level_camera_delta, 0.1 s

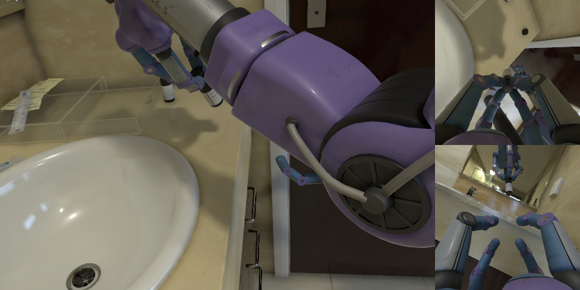R 110 405 634, -91 -40 -8, -20 28 94, 60, tips 0 -40 179, 40 0 179, 0 40 179, -40 0 179. L -58 200 563, 30 86 42, -4 -43 90, 20, tips 0 20 178, 20 0 178, 0 -19 177, -19 0 178. Camera 1161, -6 53 85, 99 11 0

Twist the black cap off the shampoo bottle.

R501464485513493513499t500500500i501500500m500500500r500500500 L508494485507503496485t500490495i484500491m500515492r516500491
